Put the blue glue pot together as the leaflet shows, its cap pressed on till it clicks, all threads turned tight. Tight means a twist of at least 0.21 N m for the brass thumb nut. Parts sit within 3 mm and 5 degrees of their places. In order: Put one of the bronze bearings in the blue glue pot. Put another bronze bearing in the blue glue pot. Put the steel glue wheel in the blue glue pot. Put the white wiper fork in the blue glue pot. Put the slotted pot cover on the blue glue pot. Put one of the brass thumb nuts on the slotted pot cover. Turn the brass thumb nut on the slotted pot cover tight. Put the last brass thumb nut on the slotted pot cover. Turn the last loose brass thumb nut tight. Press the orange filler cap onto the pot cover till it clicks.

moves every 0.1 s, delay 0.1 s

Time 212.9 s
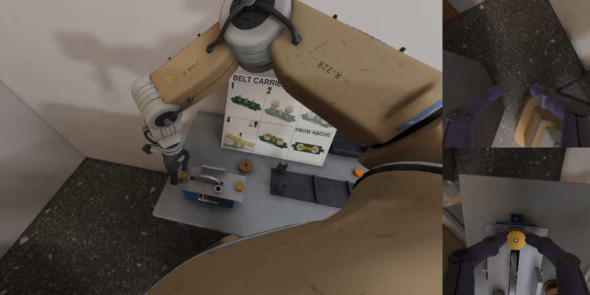C553 R469626320500600500538500592022t500480646i500519646e515526325 L366605256473594521560500580036t500527646i500474646e367526195 E471553

R502499499500562500500t500511496i500485495
R502498499500562500500t500511496i500483494
R501498499500562500500t500512495i500482493
R501499499500561500500
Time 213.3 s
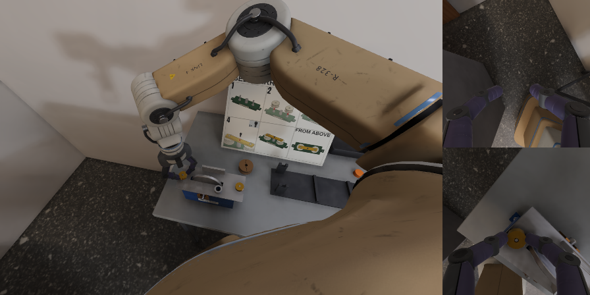C553 R469626320500600500596500528021t500481645i500519646e517532327 L366605256473594521560500580036t500527646i500474646e367526194 E471553

R501499499500561500500e499507500
R501498499500560500500t500511496e498500500
R501498499500560500500e498498499
R501499499500560501500e500500500
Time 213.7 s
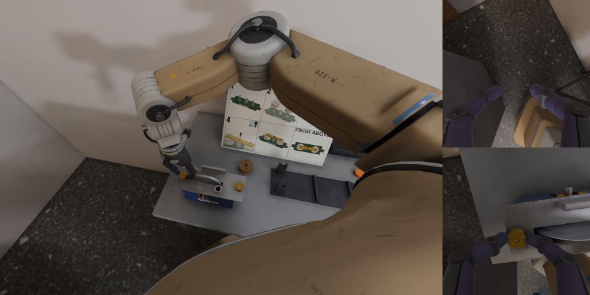C553 R469626320500600500582500443021t500482645i500519646e517534327 L366605256472594521560500580036t500527646i500474646e367526194 E471553

R500498499500561501500e499499499
R500498499500562500500e497501498
R500499499500561500500e497502498
R500498499500561500500e497498499
